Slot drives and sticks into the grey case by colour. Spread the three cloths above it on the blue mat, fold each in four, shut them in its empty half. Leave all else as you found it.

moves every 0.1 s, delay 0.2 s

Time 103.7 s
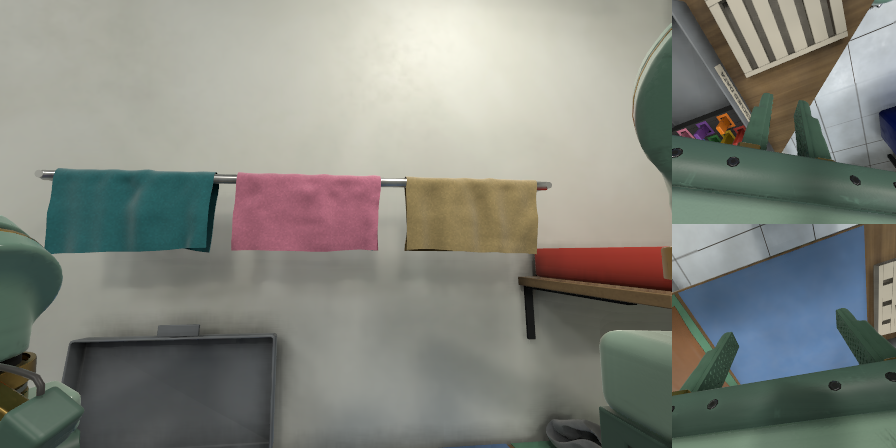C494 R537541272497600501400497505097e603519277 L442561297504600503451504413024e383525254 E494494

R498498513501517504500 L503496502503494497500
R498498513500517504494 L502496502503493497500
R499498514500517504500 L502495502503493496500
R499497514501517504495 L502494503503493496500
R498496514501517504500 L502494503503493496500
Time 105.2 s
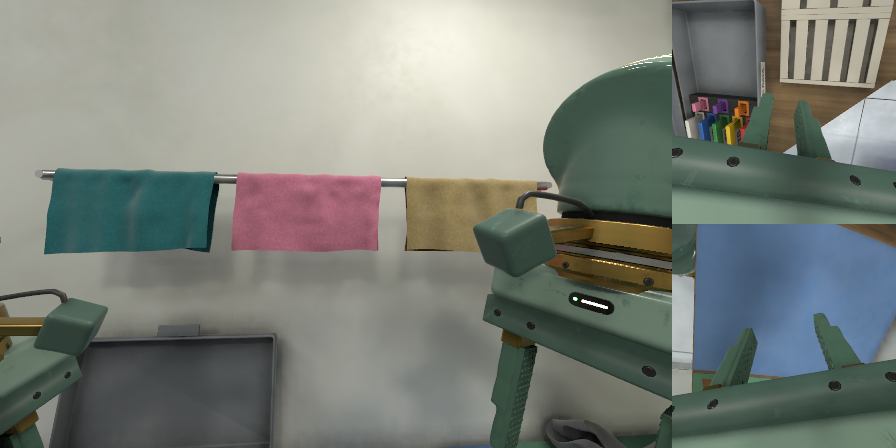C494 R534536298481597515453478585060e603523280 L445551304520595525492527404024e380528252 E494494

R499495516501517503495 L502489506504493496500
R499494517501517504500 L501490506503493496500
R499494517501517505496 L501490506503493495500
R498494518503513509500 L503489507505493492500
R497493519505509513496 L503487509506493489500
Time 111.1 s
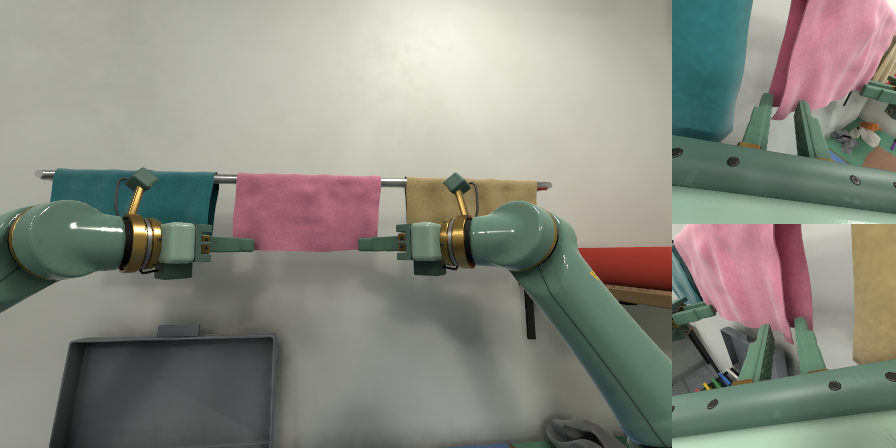C494 R512496365423500563563500577018e580557300 L463499364563500577577500437019e396544276 E494494

L500499498500500500486
hold
L500499499
hold
hold
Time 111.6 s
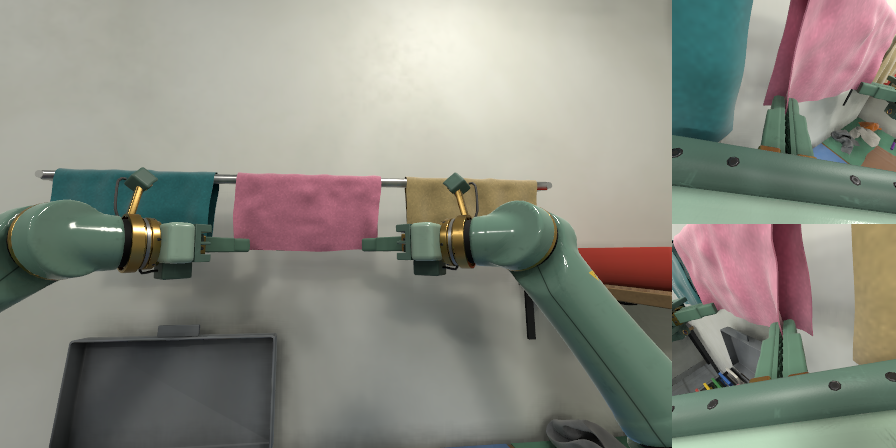C494 R512496365423500563563500577002e580557300 L463500364563500577577500437002e396544275 E494494

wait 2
R501497494498500500500 L501497494498500500500
R501494489495500500500 L501494488495500500500
R501491484493500499500 L502490482493500499500
R501489482491500499500 L503489479491500499500
R502489481490500499500 L503489478490500499500
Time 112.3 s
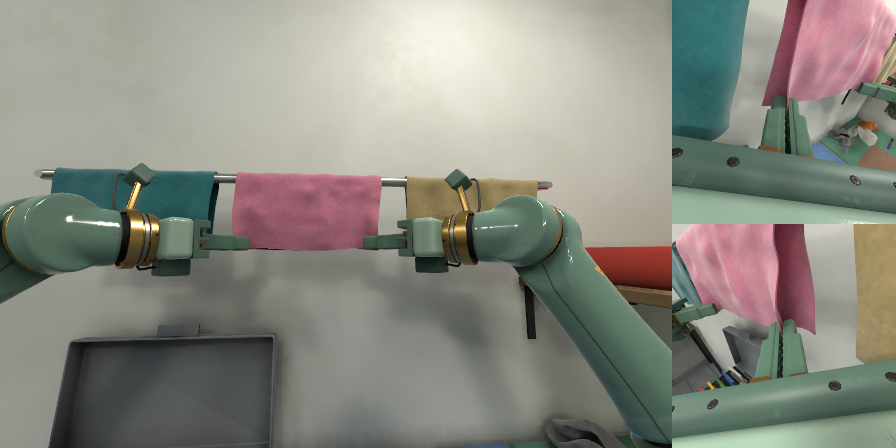C494 R512495362423503563563504577002e581554300 L464498361563504577577496437002e395541274 E494494

R502488480490500499500 L503488477490500499500
R502487481490500499500 L503487478491501500500
R502487482491500499500 L502486480491501500500
R502486482493500499500 L502485481493500499500
R502484482495500499500 L502484481495500499500
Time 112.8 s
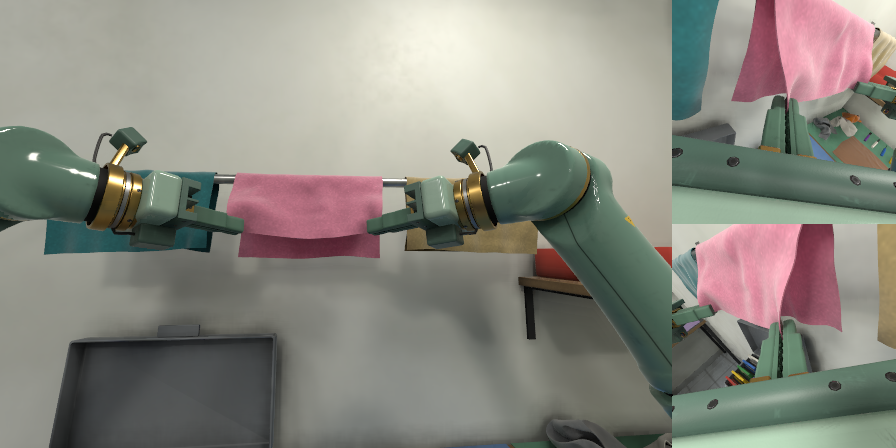C494 R513489353423516562564517575002e583543298 L465492350564516575577484438002e395532270 E494494

R501482483496500500500 L502483481496500500500
R501482484496500500500 L502482482496500500500
R502482484496500499500 L502482482496500500500
R502481483496500499500 L502481482496500500500
R502481483496500500500 L502481482496500499500
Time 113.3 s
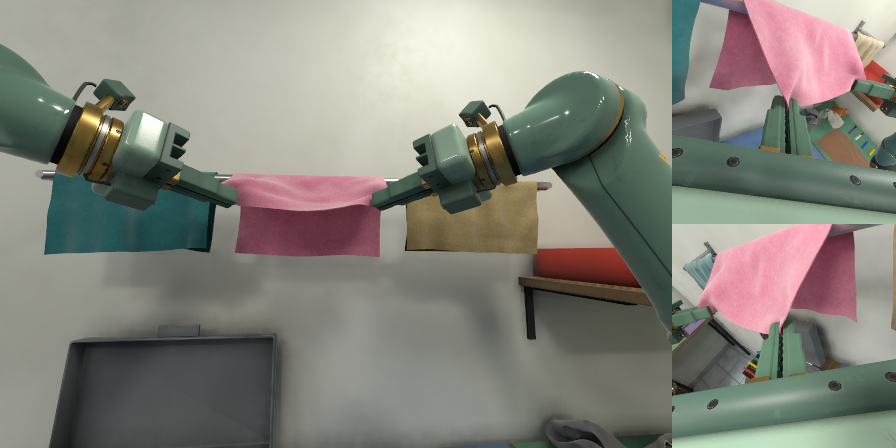C494 R514481344423523560564523573002e583532295 L466483340564523574577477440002e396523267 E494494

R502482483496500500500 L502481482496500499500
R501482483496500500500 L502482482496500500500
R501482483496500500500 L503483482496500500500
R502484482497500500500 L502484481497500499500
R502485482 L501485481
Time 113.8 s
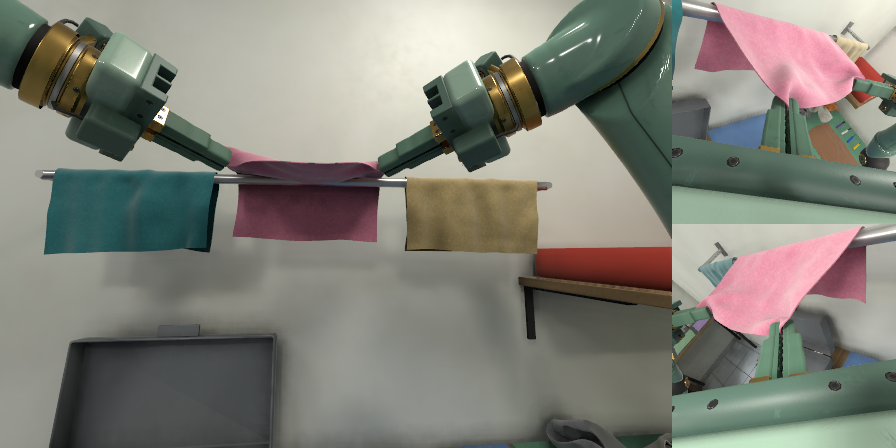C494 R515471335423528557564528571002e582521290 L467473331564528572577472442002e400514263 E494494

R502485481 L502485480499500500500
R502485481e498488493 L503485479
R502485480e498489493 L503486479
R502486480e499487492 L502487480
R502487480e499488491 L502486478e504493496
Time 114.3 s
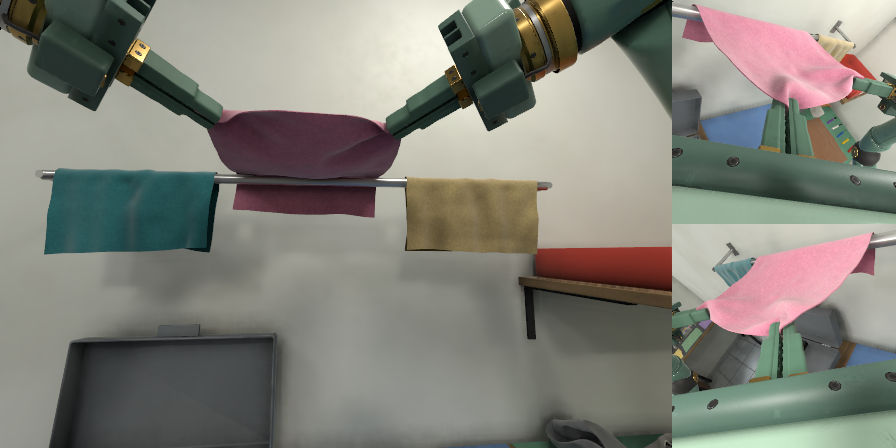C494 R516463325423530557564530571002e581514286 L468465321564530571577470443002e401508258 E494494

R502487480499500500500 L502487478e505494497
R502488481 L502489480e504494497
R501490482 L502490481e504495498
R501492486 L502492486e504496498
R501495491 L501495491
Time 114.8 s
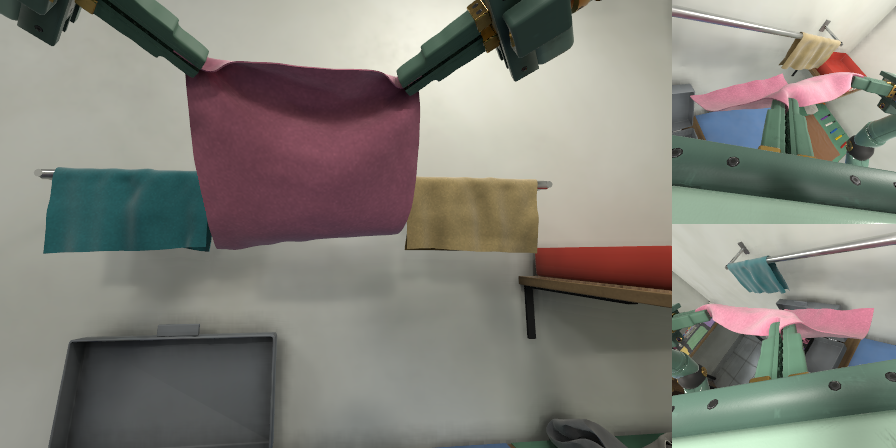C494 R517457314423530557564530571002e581508281 L469458310564530571577470443002e403505256 E494494

R501497495 L501497494
hold
hold
hold
hold
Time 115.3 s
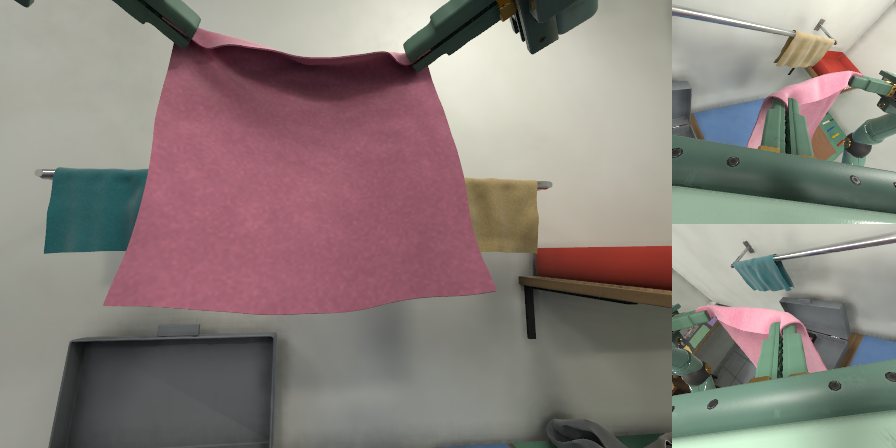C494 R517455311423530557564530571002e581507280 L469456306564529571577470443002e404504255 E494494

hold
hold
hold
hold
B499497500
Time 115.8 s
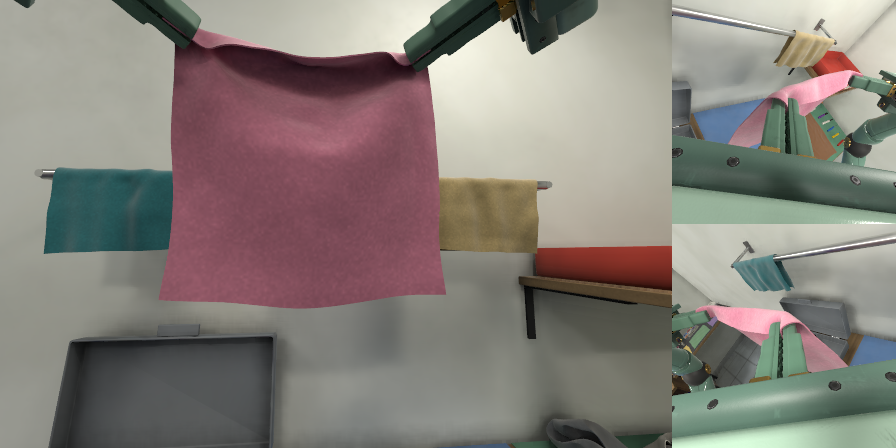C494 R517455311423530557564530571002e581507280 L469456306564530571577470443002e404504255 E494494

B494491500
B488483500
B482474500
B477467500
B472462500
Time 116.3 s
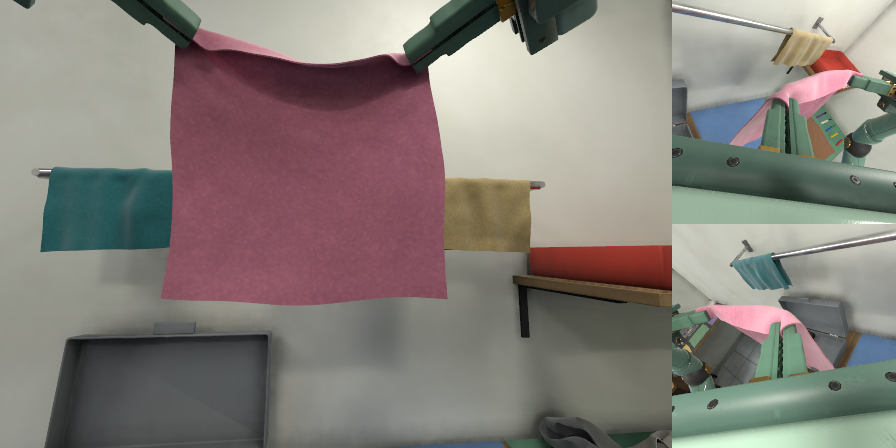C494 R517455311423530557564530571002e583507278 L469456306564529571577470443002e406504254 E494494

B470458500
B469456500
B469457500
L499500500 B470458500
B474463500
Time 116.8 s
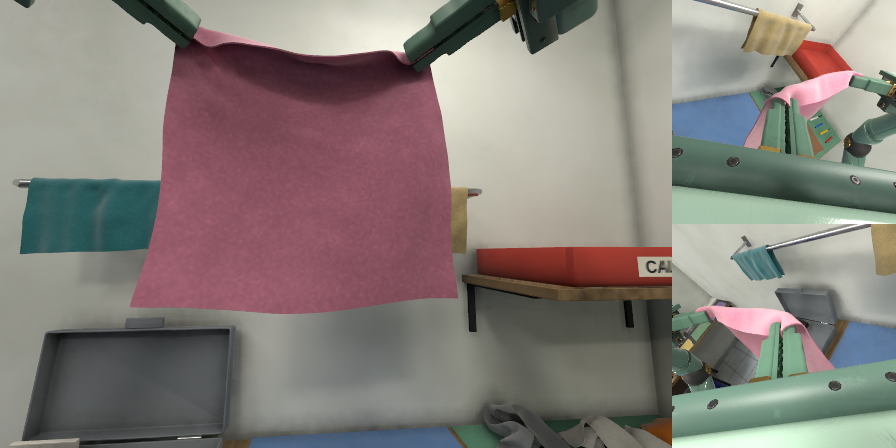C494 R517455311423530557564530571002e584507278 L469456306564530571577470443002e406504253 E494494

B479469500
B484477500
B490486500
hold
hold
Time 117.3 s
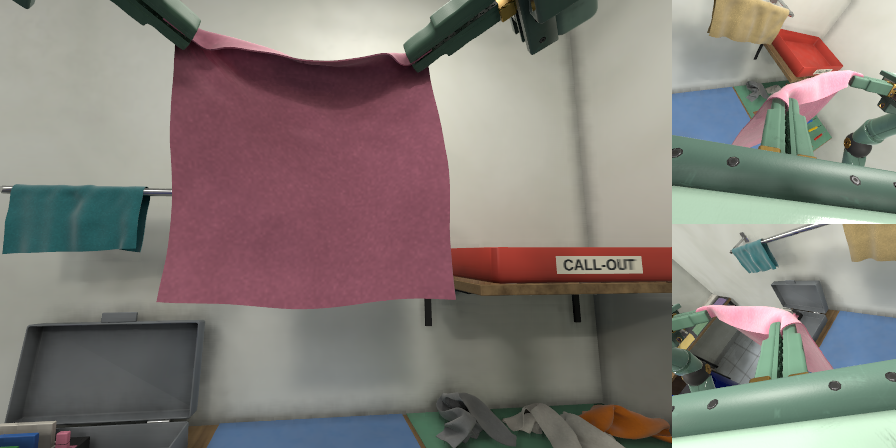C494 R517455311423530557564530571002e581507280 L469456306564530571577470443002e404504255 E494494

hold
hold
R501499498
E503510
E509534
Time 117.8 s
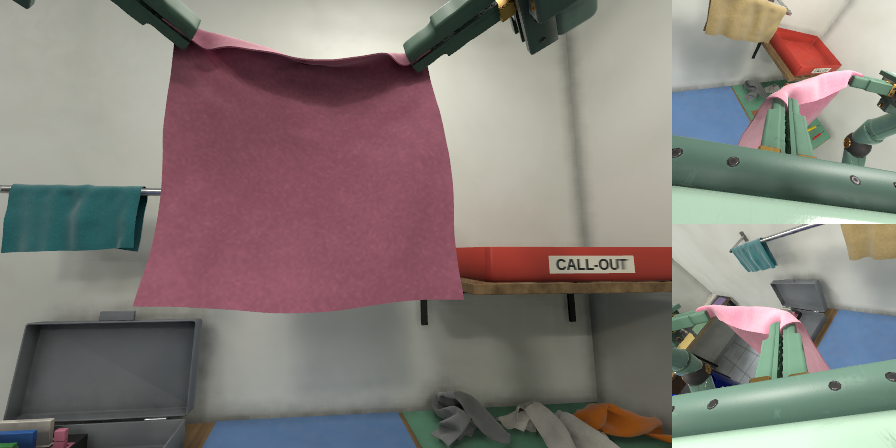C494 R517455311423530557564530571002e581507280 L469456306564530571577470443002e404504255 E494494

E516563
E520581
E519577
E513553
hold
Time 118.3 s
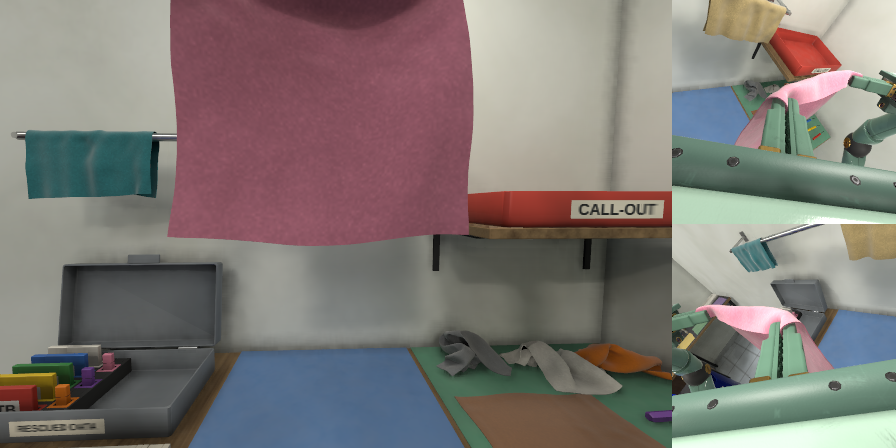C509 R523449308427530562569530566002e584501273 L475450306568530567573470438002e406498260 E498509

hold
hold
hold
hold
hold
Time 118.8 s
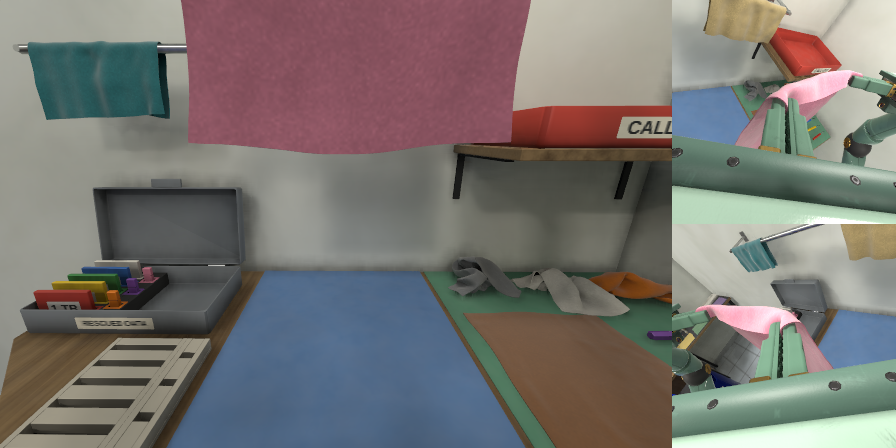C517 R525446307429530564571530564002e586498269 L477447307571530564571470436002e407495263 E500517

hold
hold
hold
hold
hold
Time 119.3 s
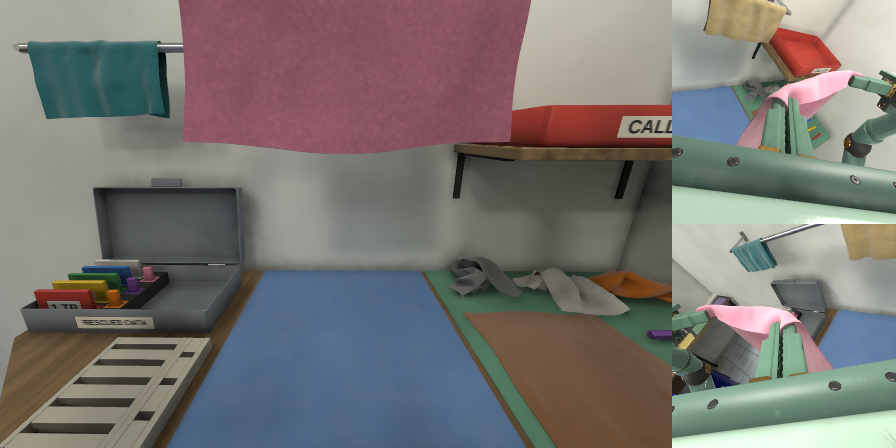C517 R525446307429530564571530564002e586498269 L477447307571530564571470436002e407495263 E500517

hold
hold
hold
hold
hold
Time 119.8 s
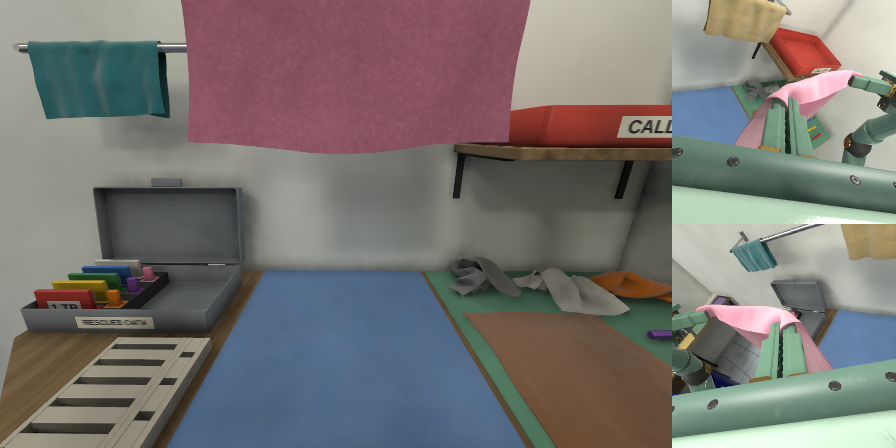C517 R525446307429530564571530564002e586498269 L477447307571530564571470436002e407495263 E500517

hold
hold
hold
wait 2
Re506497494
Re511495490
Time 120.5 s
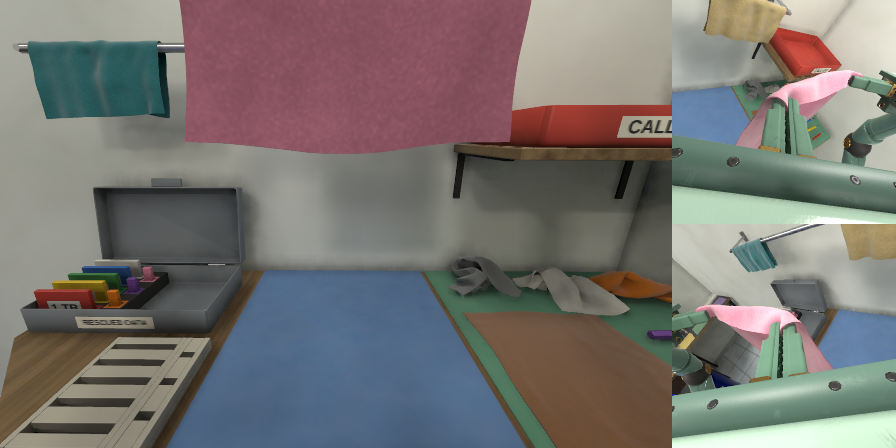C517 R525446307429530564571530564002e586498269 L477447307571530564571470436002e407495263 E500517

R501499499e511495489
Re509497491
hold
R500499499
hold
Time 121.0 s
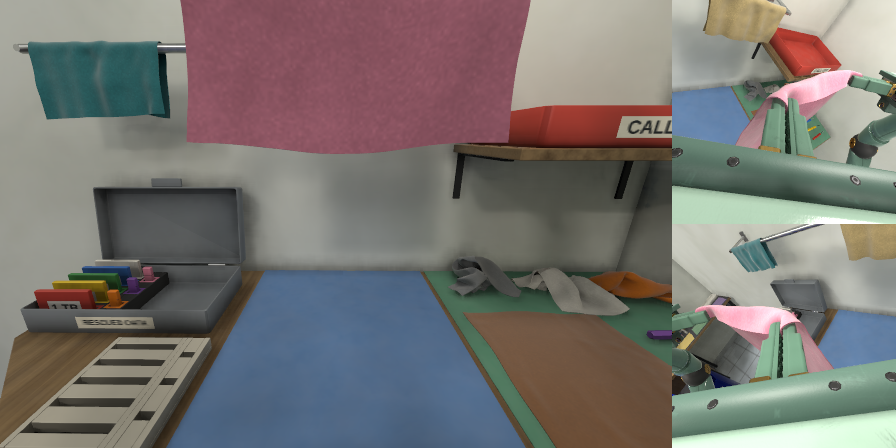C517 R525446307430530564571530564002e590496265 L477447307571530564571470436002e407495263 E500517

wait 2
E500507
E500530
E500561
E500589
E500600
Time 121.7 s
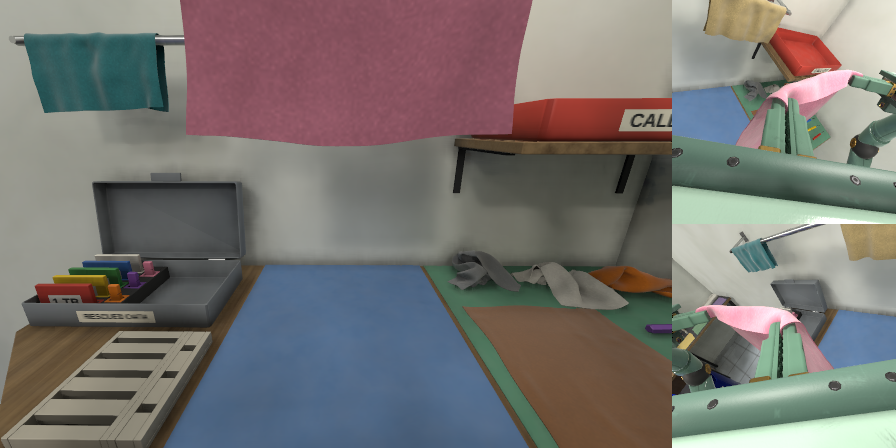C521 R525444307429530564571530564002e590494265 L477446307571530564571470436002e407493263 E500521

E500592
E500564
hold
hold
hold
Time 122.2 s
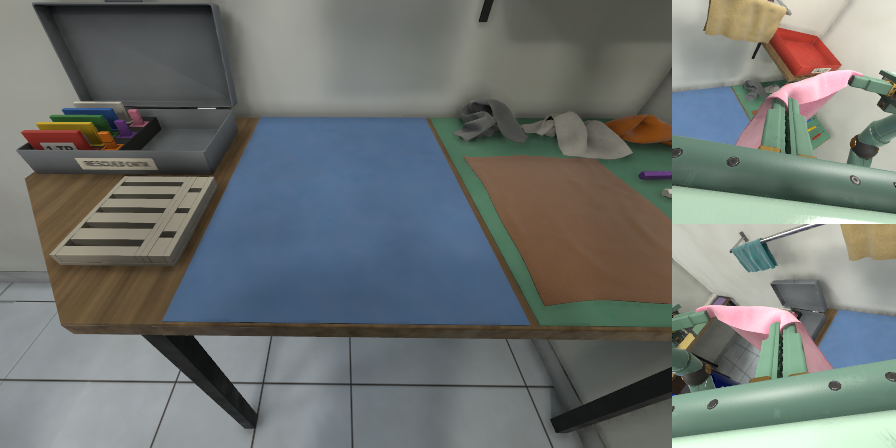C547 R526434310430530564571530564002e590484268 L477436310571530564571470436002e407483266 E500547

hold
hold
hold
R500506502498500500500 L499507503498500500500
R499515506497500500500 L499514507496500500500
R498523512495500500500 L498522512495500500500
